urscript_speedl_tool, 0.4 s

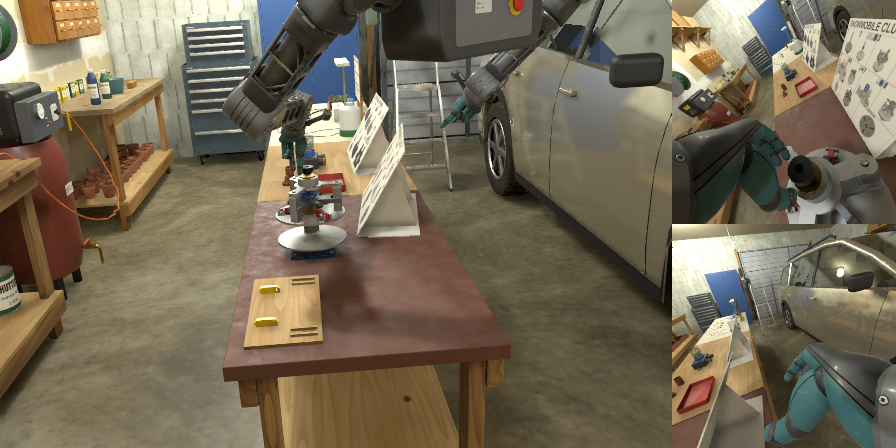R 326 388 1913, -56 73 38, 56 -1 83, 44, tips 15 6 125, 15 87 126, 7 44 74, -10 41 66. L -132 452 1706, 0 100 0, 27 0 -96, 39, tips 13 -21 124, 24 -75 125, 6 -75 125, -10 -40 66. Base. Camera 704, -2 34 94, 100 6 0

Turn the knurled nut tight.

speedl(in_tool([0.000, 0.000, 0.000, 0.00, 0.00, 0.00]), a=5) # right
rq_move(138) # right
set_thumb([0.000, 0.000, 0.000]) # right
set_index([0.000, 0.000, 0.000]) # right
set_middle([0.000, 0.000, 0.000]) # right
set_ring([0.000, 0.000, 0.000]) # right
speedl(in_tool([-0.007, 0.055, -0.001, 0.00, 0.00, 0.00]), a=5) # left
rq_move(148) # left
set_thumb([0.000, 0.000, 0.000]) # left
set_index([0.000, 0.000, 0.000]) # left
set_middle([0.000, 0.000, 0.000]) # left
set_ring([0.000, 0.000, 0.000]) # left
set_base([0.000, 0.000, 0.000])
